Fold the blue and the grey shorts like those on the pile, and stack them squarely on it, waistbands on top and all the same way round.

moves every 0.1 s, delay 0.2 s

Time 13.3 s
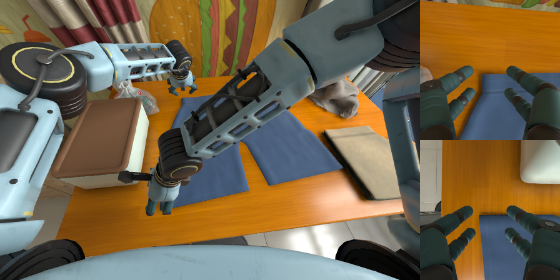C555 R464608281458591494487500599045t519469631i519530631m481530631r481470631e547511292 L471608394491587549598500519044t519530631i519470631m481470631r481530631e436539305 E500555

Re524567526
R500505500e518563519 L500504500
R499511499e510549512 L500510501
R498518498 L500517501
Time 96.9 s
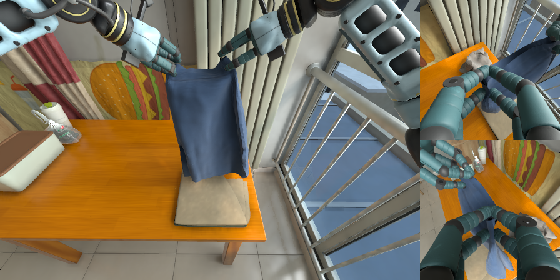C542 R511529358426557535547507588000t519496631i519506633m481510629r481493629e594540291 L476533359548564560581494441000t519504632i519494633m481487631r481504631e397524277 E500542

R501521496500500499500 L500519499499500501500
R500518492500500498500 L499517493
R499514486499499497500 L498514486498500502500
R498510482 L498511481
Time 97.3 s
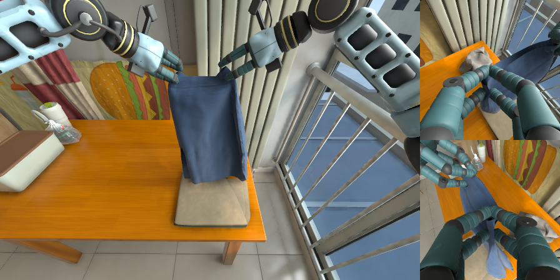C542 R511536358426557535547506588000t519496631i519506633m481510629r481493629e596544290 L476539361548564559581494441000t519504632i519494633m481487631r481504631e396526278 E500542

R498508480499499498500 L498508479498501502500
R498507478499500498500 L498507478498501502500
R498507478498500497500 L499507478497501502500
R498508479498500497500 L499509478496500502500
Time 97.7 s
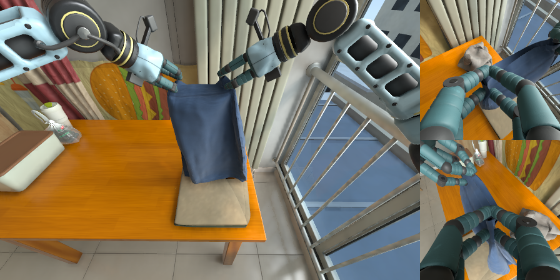C542 R511539353427559535547506588000t519496631i519506633m481510629r481493629e599546289 L476543356548566558581494441000t519504632i519494633m481487631r481504631e394527276 E500542

R498509480498499496500e506498495 L499510478496500503500
R498511480498499495500 L499511479495500503500
R498511480497499495500 L500511479495501504500
R499511480497499495500 L500512479495501504500
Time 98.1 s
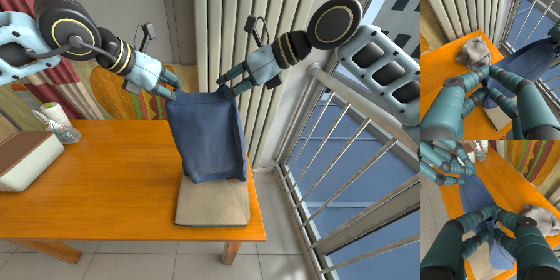C542 R510542348429562534547506588000t519496631i519506633m481510629r481493629e601546287 L475546350546569556581494441000t519504632i519494633m481487631r481504631e392528274 E500542

R499512481497500495500 L500512480495501504500
R499512481498500495500 L500512480495500503500
R499513482498500496500 L500513480495500503500
R499512482498499496500 L500513480496500503500
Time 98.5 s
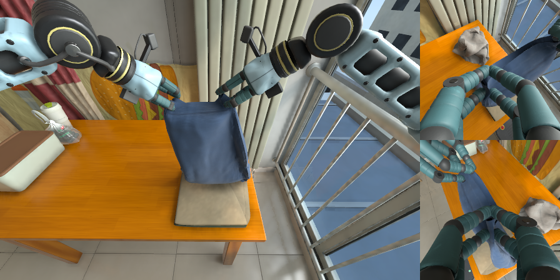C542 R510546342432566532547506588000t519496631i519506633m481510629r481493629e603545286 L475550344544574552580494441000t519504632i519494633m481487631r481504631e390528272 E500542

R499513481497499496500 L500513480496501504500
R499513481497499496500 L500513481496501504500
R500514481497499496500 L500513481496501503500
R500514482498499496500 L501514481496501503500
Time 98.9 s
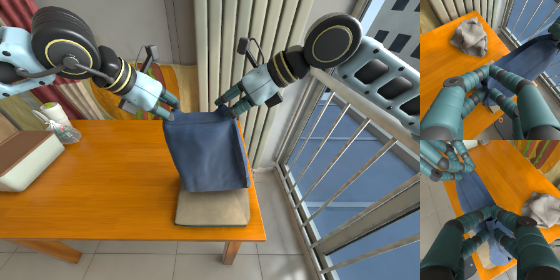C542 R509551337435570530547506588000t519496631i519506633m481510629r481493629e604546285 L475555338541577548581494441000t519504632i519494633m481487631r481504630e389528271 E500542

R500514482498500495500 L500514482496500503500e499499497
R499514483498500496500 L501515482495500503500
R499515482498500496500 L501515482496500503500
R499515482498499496500 L501515482496501503500
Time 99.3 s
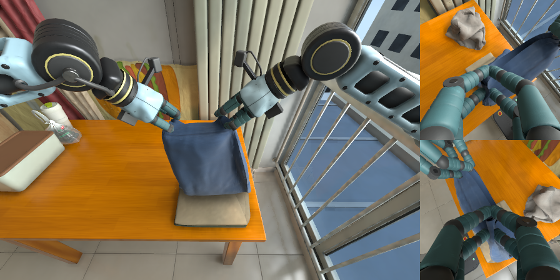C542 R509555331438573528547506588000t519496631i519506633m481510629r481493629e605546284 L475559332539580545580494441000t519504632i519494633m481487631r481504630e388529271 E500542

R500515483498499496500 L500515482496501503500
R500515483498499496500e503499497 L500515483496501503500
R500515483498500496500 L500516483496500503500
R500515483498500496500 L500516483496500503500
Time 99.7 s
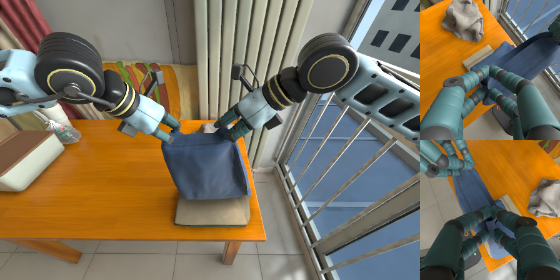C542 R509560326441576526547506588000t519496631i519506633m481510629r481493629e606547283 L476564327537583541580494441000t519504632i519494633m481487631r481504630e388529270 E500542

R500515483498500496500 L500516483496500503500
R500516483498499496500 L500516483496500503500
R499516483498499496500 L501516483496501503500
R499516483498499496500 L501516483496501503500
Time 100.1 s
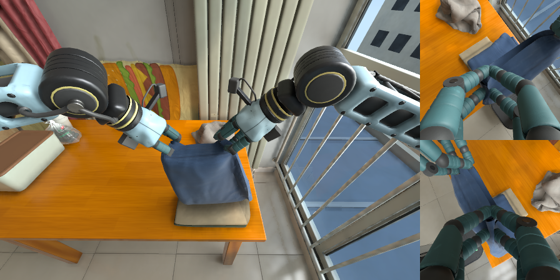C542 R509565321444579525547506588000t519496631i519506633m481510629r481493629e607547282 L476569322534586538581494441000t519504632i519494633m481488631r481504630e388530270 E500542

R500515483498500497500 L501516483
R500516483498500497500 L500516483497500502500
R500516483498500497500 L500516483497500502500
R500516483498499497500 L500516483497500502500e500499500
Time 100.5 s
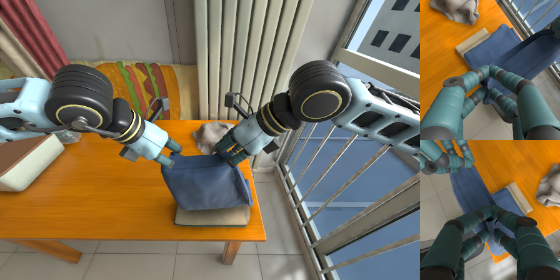C542 R508570317446581523547506588000t519496631i519506633m481510629r481493629e608548282 L476574317532588534580494441000t519504632i519494633m481488631r481504630e387530270 E500542

R500516483498499497500 L500516483497501503500
R500516483499499497500 L500516483497501503500
R500516483499500497500 L500516483497501503500
R500516483498500497500 L500516483497500502500
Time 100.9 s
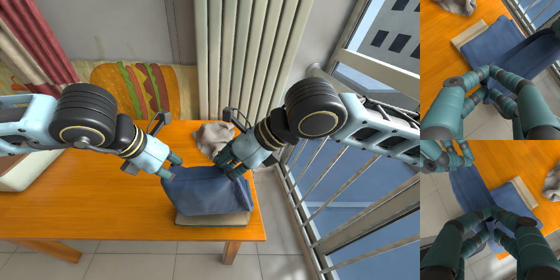C542 R508576312449583521546506588000t519496631i519506633m481510629r481493629e608549282 L476580312530590532580494441000t519504632i519494633m481488631r481504630e387531270 E500542

R500516484498500497500 L500516484497500502500
R500516484498499497500 L500516485497500502500
R500511488499499497500 L500511489
hold
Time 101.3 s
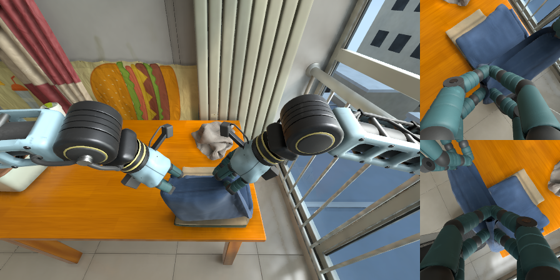C542 R508581307451585520547507588000t519496631i519506633m481510629r481493629e608550282 L476585308528591529581493441000t519504632i519494633m481488631r481504630e387532270 E500542

L500502496499500501500
hold
hold
hold
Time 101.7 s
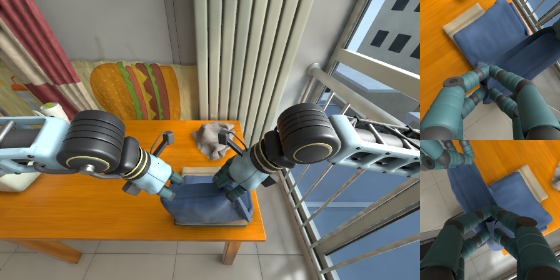C542 R508584305453586519546506588000t519496631i519506633m481510629r481493629e608551282 L476588306527592527581494441000t519504632i519494633m481488631r481504630e387532271 E500542

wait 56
R500500507499503501500 L499500507500499499500
R500501515499505502500 L498501515500498498500
R500503523499507503500 L498503522500496497500
R500504526499508503500 L498504525500495497500
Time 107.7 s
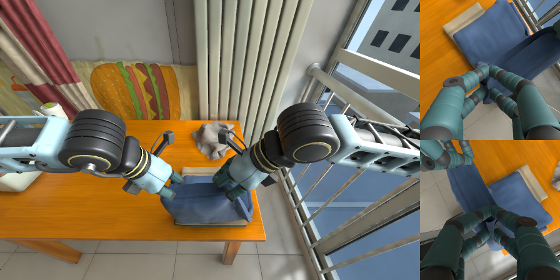C542 R508584306453586519547507588000t519496631i519506633m481510629r481493629e608551282 L476588307527592527581493442000t519504632i519494633m481488631r481504630e387532271 E500542

R501505526498508503500 L498505525500495497500
R501505525498508503500 L498505525500495497500
R501506525499508504500 L498506524500495497500
R501507525499508504500e498503502 L498506524501496497500e503502505
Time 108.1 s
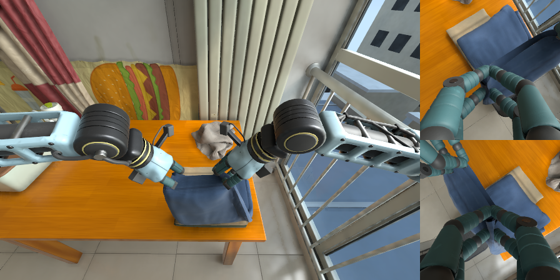C542 R508585314451585521554510584000t519496631i519506633m481510629r481493629e607552283 L475589314529591528583490446000t519504632i519494633m481488631r481504630e388534272 E500542

R501508525499508504500 L498507524501496497500
R501508525499508503500 L498508524501495497500
R501509525499509503500 L498508523500495496500
R501510525498509504500 L498509523500494496500
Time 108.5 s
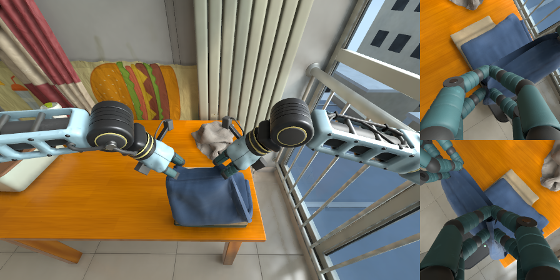C542 R508588322450583524560514578000t519496631i519506633m481510629r481493629e607554283 L475591322531590530585487450000t519504632i519494633m481488631r481504630e388535274 E500542

R502511524498510504500 L498510522500494496500
R502512523498510504500 L498511522501494496500
R502513522499509504500 L499512521501495496500
R502514522499509504500 L499513520501495496500
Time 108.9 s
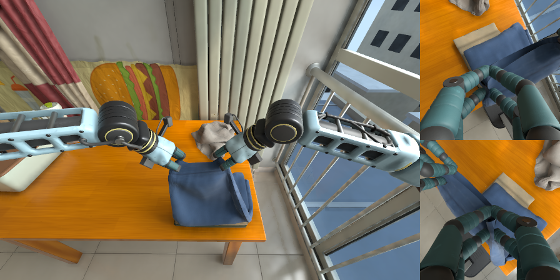C542 R508591330449582527567518572000t519496631i519506633m481510629r481493629e606555284 L474594330533589531588483455000t519504632i519494633m481488631r481504630e389537276 E500542

R502515521499509504500 L499514520500495496500
R502515521499509504500 L499515520500494497500
R502516521498509504500 L499515520500494497500
R502516521498509504500 L499515519500494497500
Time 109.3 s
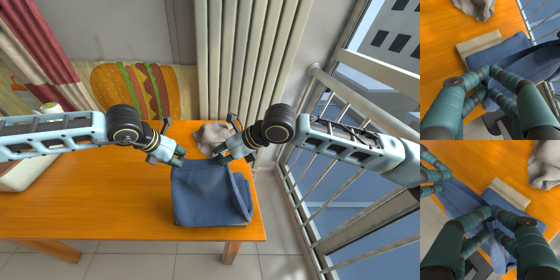C542 R509595337448580531573522565000t519496631i519506633m481510629r481493629e605558285 L474599336535588533589480460000t519504632i519494633m481488631r481504630e390539278 E500542

R502517520498509504500 L499515519500494496500e506506508
R502517519498510504500e495506504 L498516518500494496500e505505507
R502517519499510504500 L498516518501494496500
R502518519499510504500 L499516518501495496500
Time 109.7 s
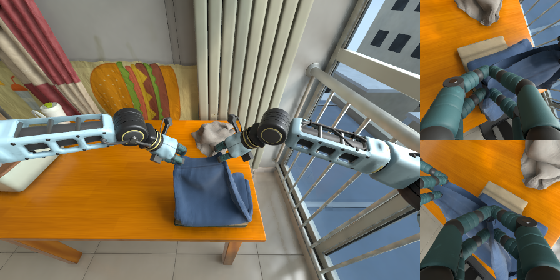C542 R509601344448579533578527557000t519496631i519506633m481510629r481493629e604561286 L474604343536587535591476466000t519504632i519494633m481488631r481504630e392541281 E500542

R502519519499509504500 L499517518501495496500
R502519519498509504500 L499518518500495496500
R502519518498509504500 L499518517500494496500
R502519517498509504500 L499518516500494496500
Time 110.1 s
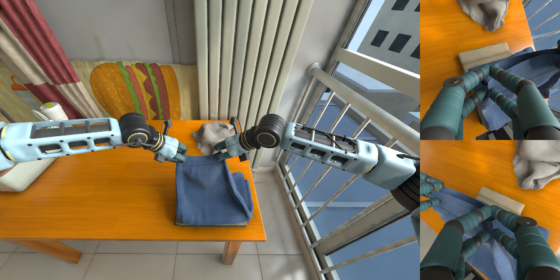C542 R510606351448577537582531548000t519496631i519506633m481510629r481493629e602563287 L473609349537585537592473471000t519504632i519494633m481488631r481504630e394543283 E500542

R502520516499509504500 L498519516501494496500
R502520516499510504500 L498519516501494496500
R502521515498510504500 L498520515500494496500
R502522515498510504500 L499520514500494496500
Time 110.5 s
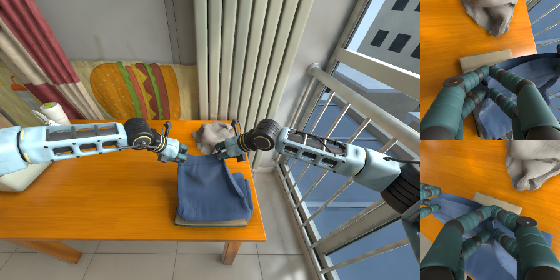C542 R510613356449576541584536539000t519496631i519506633m481510629r481493629e600566288 L473615354538583539592469476000t519504632i519494633m481488631r481504630e395546285 E500542

R502523514498510504500 L499520513500494496500
R502523513499510504500 L499521512500494496500
R502523512499510504500e491511503 L499521512501494496500
R502523512499509504500e491509503 L499522511501495496500
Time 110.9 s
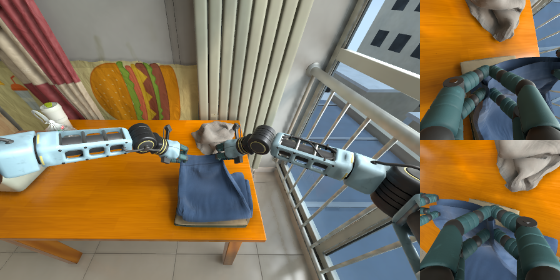C542 R511620361450574544587541529000t519496631i519506633m481510629r481493629e598570288 L473621359540582542592465482000t519504632i519494633m481488631r481504630e397550287 E500542

R502524511498509504500 L499522511501494496500
R502524511498510504500 L499523511500494496500
R502525509498510504500 L499523509500494496500
R502525508498511504500 L498523508500494496500
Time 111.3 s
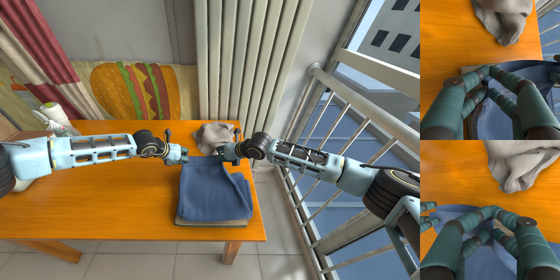C542 R512627366451573548587545520000t519496631i519506633m481510629r481493629e595574289 L472628363540580544591461488000t519504632i519494633m481488631r481504630e399554289 E500542

R502525507498510504500 L499524507500494496500
R502525506498510504500 L499524506500494496500e509514505
R502526505498510504500 L499524505500494496500e509514505
R502525504499510504500 L499523503500494496500e508513504
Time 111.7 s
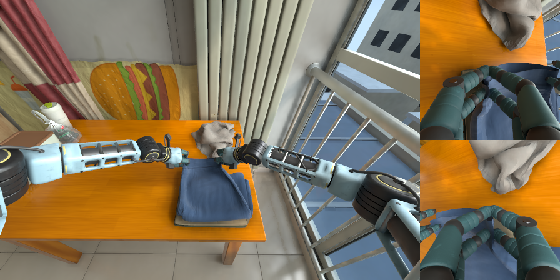C542 R512635369454572551587549509000t519496631i519506633m481510629r481493628e593578289 L472636366541578547590457494000t519504632i519494633m481488631r481504630e402558290 E500542

R501519501499507503500 L499517502
L500510500
hold
hold
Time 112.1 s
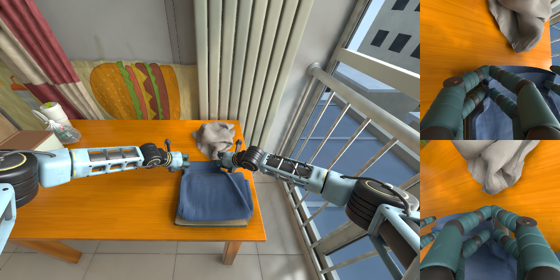C542 R513642370456571554585553500000t519496631i519506633m481510629r481493628e590583288 L472643368541577549588453499000t519504632i519494633m481488631r481504630e404562291 E500542

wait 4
R500499499
hold
R500499500
hold
hold
hold
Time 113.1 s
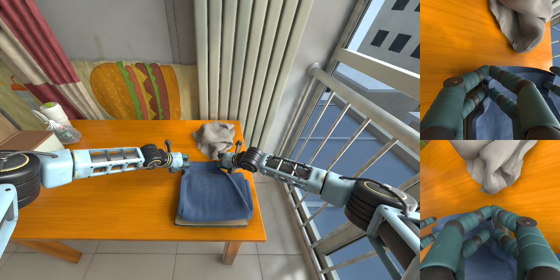C542 R513643370456571554585553500000t519496631i519506633m481510629r481493628e590583288 L472643368541577549588453499000t519504632i519494633m481488631r481504630e404563292 E500542

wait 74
R500504494e499508496 L499503496501499500500
R500508491t500522486i500464473e500512493 L498507493t500476485i500537473m500534479r500470478
R501508491500501501500t500516490i500472481m500478488r500520489e501514491 L498507493t500483489i500529481m500527485r500477485
Rt500503497i500490493m500490497r500507498e500511494 L498504495501499500500t500496496i500511492m500514494r500493495
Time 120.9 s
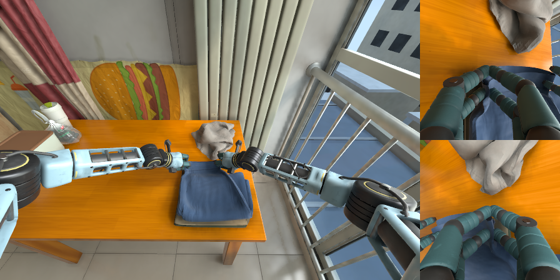C542 R513643370456571554585553500000t519496631i519506633m481510629r481493628e590584288 L472643368541577549588453499000t519504632i519494633m481488631r481504630e404563291 E500542

R501501497t500495500i500503498m500500501r500497502 Lt500506499i500497497m500503499r500505500
Rt500494500i500505499m500501501r500496502 Lt500506500i500495499m500502500r500506501
Rm500501501r500496502 Lm500502500r500505501
Rt500495500i500505500m500503501r500495501 Lt500505501i500495501m500499500r500506501
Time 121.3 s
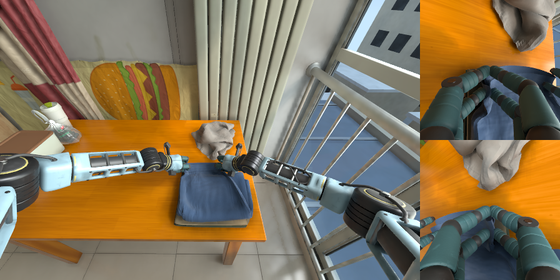C542 R513645368456571555585553499000t519494631i519506631m481510630r481492630e590587286 L471645367541576550588453500000t519506631i519494631m481488631r481507630e403564291 E500542

Lt500503500i500496500r500505500
R501499499t500496500i500505500m500504500r500496500e498504498 L499500498t500504500i500495500m500496500r500505500
R502499499 Lt500503500r500502500
Rt500495500i500505500m500505500r500496500 Lt500505500i500495500m500495500r500503500
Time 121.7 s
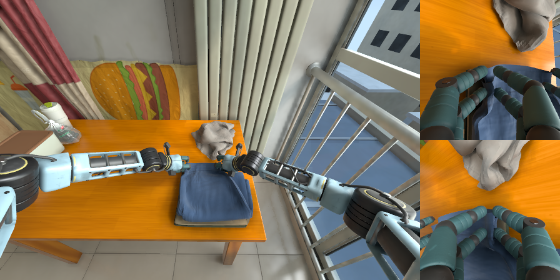C542 R513645368456571555585553499008t519488631i519512631m481512631r481487631e590587286 L471645367541576550588453500008t519512631i519488631m481488631r481514632e403564291 E500542

R503499499i500504500 L499499499
R503499499t500496500i500504500m500504500r500496500 L498499499t500504500i500495500m500496500r500504500
R506499499i500503500 L495499499i500497500
R510499499t500498500i500503500m500502500 L492499499t500502500i500497500m500498500
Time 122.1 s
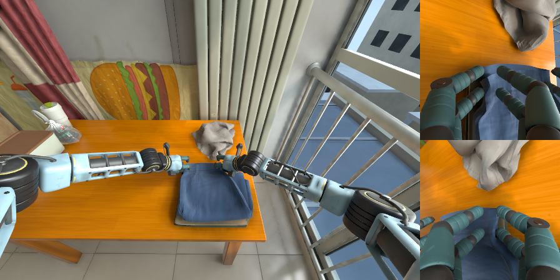C542 R513645368456571555585553499018t519483631i519517631m481517631r481483631e590589285 L471646367541576550588453500018t519517631i519484631m481483631r481517631e403564291 E500542

R514500499 L488500499i500499500
R518500499m500501500r500499500 L485500499t500501500i500499500m500499500
R519500499m500501500r500499500 L482500499
R521500499t500499500i500501500m500502500r500498500 L481500499t500501500i500499500m500498500r500501500
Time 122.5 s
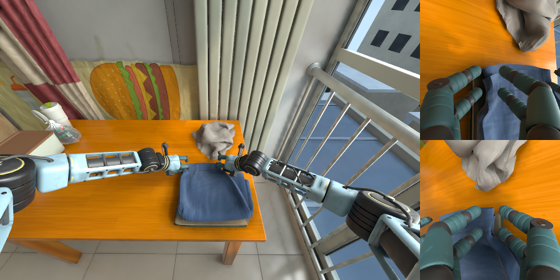C542 R516645368456571555584554499024t519480631i519520631m481519631r481481631e592588284 L468646367541576550588453500024t519520631i519480631m481481631r481520632e402564290 E500542

R520500499 L480500498
R519499499t500497500i500503500m500503500r500497500 L480499498t500503500i500497500m500497500r500503500
R517496498 L481496498t500502500
R515492498t500497500i500503500m500503500r500497500 L483493498t500503500i500497500m500497500r500503500
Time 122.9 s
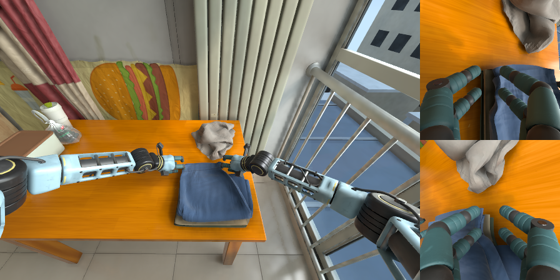C542 R522646368456571555584554499026t519479631i519521631m481521631r481479631e595587282 L463646367541576550588453500025t519521631i519479631m481479632r481521632e399563288 E500542

R512487498 L485489498
R510483498t500498501i500502500m500502500r500498500e509489499 L487486497t500502500i500498500m500498500r500503500
R508481498t500499501 L489483498
R507480499t500498500i500502500m500502500r500498500 L491482498t500502500i500498500m500498500
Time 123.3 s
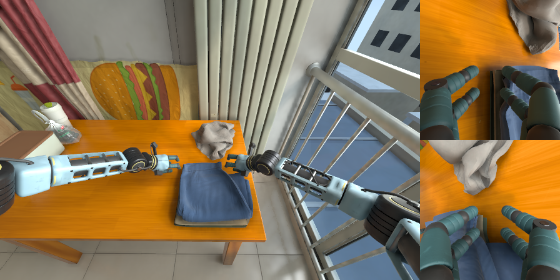C542 R527644368456571555584554499032t519476631i519524631m481524632r481476631e599586281 L457644367541576550588453500032t519524631i519476631m481476632r481524632e396562286 E500542

R506480499 L492482498
R505479499i500502500m500502500r500498500 L492482498t500502500i500498500m500498500r500502500
R505479499t500499500 L492481498e494491495
R504479498t500498500i500502500m500502500r500498500 L493482498t500502500i500498500m500498500e495491496
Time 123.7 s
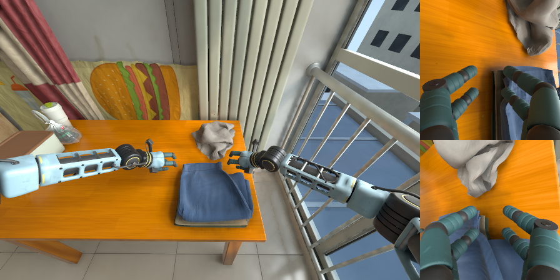C542 R529638368456571555584554499036t519474631i519526631m481526632r481474631e601583280 L454639366541576550588453500035t519526631i519475632m481474632r481526632e393560283 E500542

R504480498 L493482498t500501500
R503480498 L494483498
R503485499 L496487498
hold
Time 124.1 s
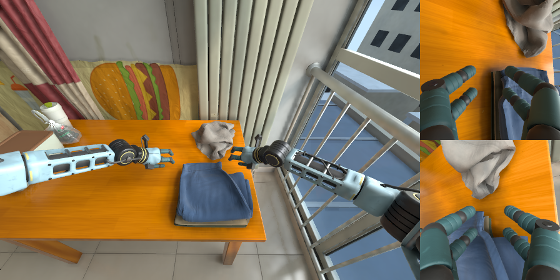C542 R530632368456571555585553499039t519472631i519527631m481528632r481473631e604580280 L451633366541576551588453500039t519528631i519473632m481473632r481527632e391556281 E500542

hold
hold
R500499499 L500499499
hold
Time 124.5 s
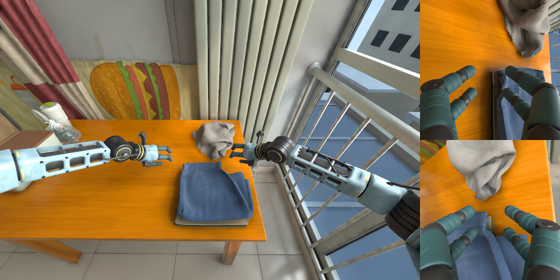C542 R531628368456571555584553499040t519472631i519528631m481528632r481472631e605579279 L450630366541576550588453500039t519528631i519472632m481472632r481527632e390555280 E500542

R502497499500499499500t500498500i500502500m500502500r500498500 L500497497t500501500i500499500m500499500r500502500
R511488501499499495500e502489503 L500486488498500504500
R522478503497499490500t500497500i500503500m500503500r500497500e503481505 L501474477497501509500t500502500i500498500m500498500
R530469504496499485500 L501463469495501513500
R534466505495498483500t500497500i500504500m500504500r500496500 L501458464495501515500t500502500i500498500r500502500
R535464505494498483500i500503500 L501456463494501515500
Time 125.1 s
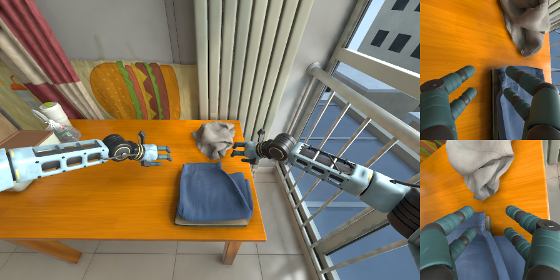C542 R534626368458573554587550499044t519470631i519530631m481530632r481471631e605576280 L450628363538578549590456500041t519529631i519472632m481471632r481529632e389553278 E500542

R536464506494498483500t500497500i500504500m500504500r500496500 L501456463494502515500i500498500m500498500
R536464506494498483500 L501457463494502515500t500501500
R536464506494498482500t500497500i500504500m500503500r500497500 L501457462494502516500t500502500i500498500m500498500r500502500
R535464505494498482500 L502456462494502516500
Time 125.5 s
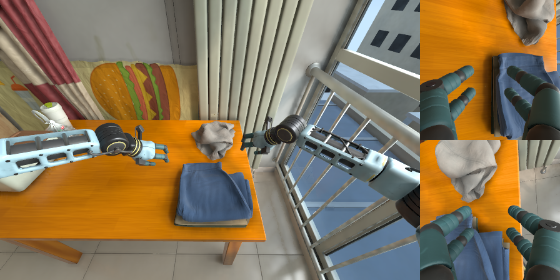C542 R544616370471583548594534498050t519467631i519533631m481533632r481467631e606570282 L450615353526586545595470501045t519531631i519470631m481470632r481530632e386546274 E500542

R535464505494499482500t500496500i500503500m500503500r500496500 L502456462494502516500t500502500i500498500m500498500r500502500
R535464505494499482500 L501456462494501516500
R534466505494499483500t500498500 L501458464494501515500e507475498
R524475504496499487500 L500470473495501511500
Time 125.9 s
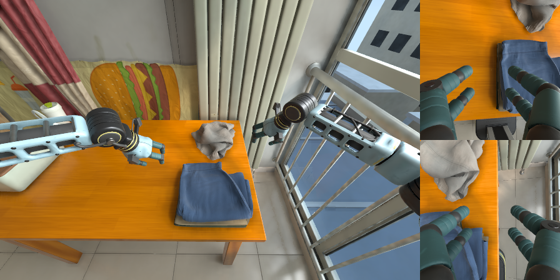C542 R556605372486589543599516499057t519464631i519536631m481536632r481464631e605563284 L450602341513591539599486500048t519532631i519468631m481468632r481532632e385540271 E500542

R514485502 L501482484
Ri500501500
hold
hold
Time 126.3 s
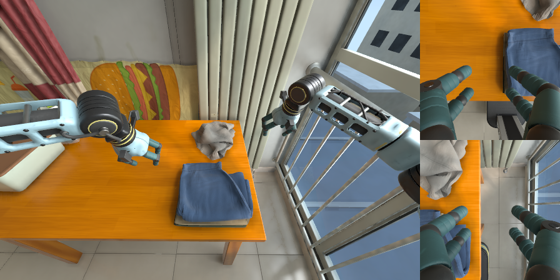C542 R565596374499593538600501500059t519462631i519537631m481537631r481462631e603558287 L450592333501594535600499500050t519533631i519467631m481467632r481532632e386534270 E500542

hold
B500501500
B503508500
B508521501
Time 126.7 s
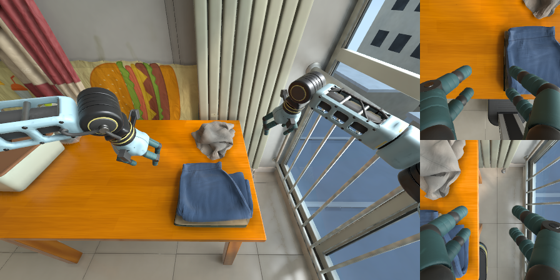C542 R565596374500593538600500500060t519462631i519538631m481537631r481462631e603558287 L450591332501594534600500499050t519533631i519467631m481467632r481532632e386533270 E500542

B515536502
B519548502
B522555502
B522556502
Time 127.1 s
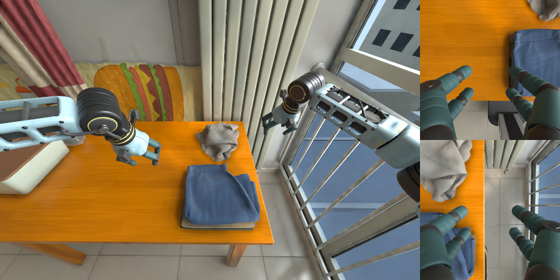C542 R564596374500593538600500500060t519462631i519538631m481537631r481462631e602558287 L449591333500594534600500499050t519533631i519467631m481467632r481532632e387533270 E500542

R502499497 B520551502
B517542502
B512530502
B506515501
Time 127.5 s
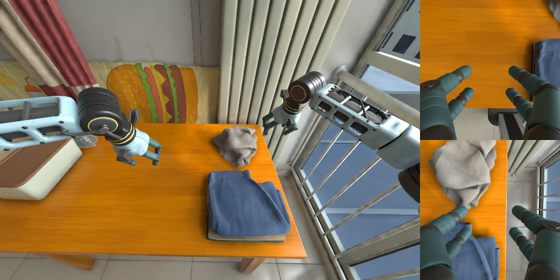C542 R566596373501593538600499500060t519462631i519538631m481537631r481462631e606558285 L450591332501594534600499499050t519533631i519467631m481467632r481532632e390533269 E500542

B506504501
B514501502
B526503505
B536505507
